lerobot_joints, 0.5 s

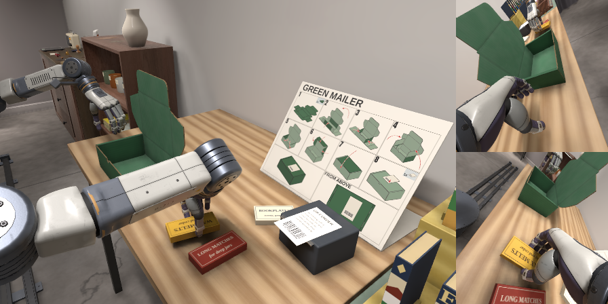R joints 26 56 -22 77 95 -81 -77, 505 -409 838, 0 0 -100, 25 97 0, 47, tips 16 14 124, 21 76 125, 4 76 125, -12 75 121, -27 72 109. L joints 33 39 -33 103 73 -73 -33, 519 146 889, 2 -7 -100, -36 93 -7, 70, tips 15 -4 125, 21 -89 126, 4 -90 125, -13 -90 122, -27 -89 109. Torso joints 713. Base. Camera 209 -900 1293, 56 70 -44, 78 -63 0
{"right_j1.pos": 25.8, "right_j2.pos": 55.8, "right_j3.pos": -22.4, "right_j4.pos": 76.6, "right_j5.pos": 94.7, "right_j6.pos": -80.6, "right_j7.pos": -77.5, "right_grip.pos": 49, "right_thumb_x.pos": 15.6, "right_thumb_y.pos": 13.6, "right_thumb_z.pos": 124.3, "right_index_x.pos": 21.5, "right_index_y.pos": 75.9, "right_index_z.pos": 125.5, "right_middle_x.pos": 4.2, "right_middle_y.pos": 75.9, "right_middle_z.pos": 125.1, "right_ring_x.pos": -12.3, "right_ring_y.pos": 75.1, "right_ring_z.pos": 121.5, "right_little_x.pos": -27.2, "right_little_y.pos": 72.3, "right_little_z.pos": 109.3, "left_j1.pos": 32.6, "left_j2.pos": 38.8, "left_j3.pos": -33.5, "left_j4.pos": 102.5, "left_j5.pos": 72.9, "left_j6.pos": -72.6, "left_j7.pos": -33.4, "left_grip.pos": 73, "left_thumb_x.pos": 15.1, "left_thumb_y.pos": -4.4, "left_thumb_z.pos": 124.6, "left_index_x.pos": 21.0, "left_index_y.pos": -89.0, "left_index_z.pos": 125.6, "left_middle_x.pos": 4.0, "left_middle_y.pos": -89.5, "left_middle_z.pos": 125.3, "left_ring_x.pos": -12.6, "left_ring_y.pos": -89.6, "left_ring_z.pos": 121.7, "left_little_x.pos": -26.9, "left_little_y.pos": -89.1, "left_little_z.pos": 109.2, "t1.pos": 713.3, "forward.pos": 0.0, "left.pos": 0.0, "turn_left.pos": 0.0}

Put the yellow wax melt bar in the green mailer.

{"right_j1.pos": 23.6, "right_j2.pos": 61.8, "right_j3.pos": -18.1, "right_j4.pos": 91.5, "right_j5.pos": 94.9, "right_j6.pos": -77.1, "right_j7.pos": -57.5, "right_grip.pos": 34, "right_thumb_x.pos": 15.3, "right_thumb_y.pos": 27.0, "right_thumb_z.pos": 122.7, "right_index_x.pos": 21.2, "right_index_y.pos": 67.7, "right_index_z.pos": 124.4, "right_middle_x.pos": 4.3, "right_middle_y.pos": 71.8, "right_middle_z.pos": 124.2, "right_ring_x.pos": -12.0, "right_ring_y.pos": 72.7, "right_ring_z.pos": 121.0, "right_little_x.pos": -27.3, "right_little_y.pos": 72.1, "right_little_z.pos": 109.3, "left_j1.pos": 32.5, "left_j2.pos": 38.8, "left_j3.pos": -33.4, "left_j4.pos": 102.7, "left_j5.pos": 72.9, "left_j6.pos": -72.6, "left_j7.pos": -33.3, "left_grip.pos": 73, "left_thumb_x.pos": 15.5, "left_thumb_y.pos": -4.3, "left_thumb_z.pos": 124.4, "left_index_x.pos": 20.9, "left_index_y.pos": -89.2, "left_index_z.pos": 125.6, "left_middle_x.pos": 4.0, "left_middle_y.pos": -89.7, "left_middle_z.pos": 125.4, "left_ring_x.pos": -12.5, "left_ring_y.pos": -89.8, "left_ring_z.pos": 121.7, "left_little_x.pos": -27.7, "left_little_y.pos": -91.8, "left_little_z.pos": 108.2, "t1.pos": 713.3, "forward.pos": 0.0, "left.pos": -0.1, "turn_left.pos": 0.0}
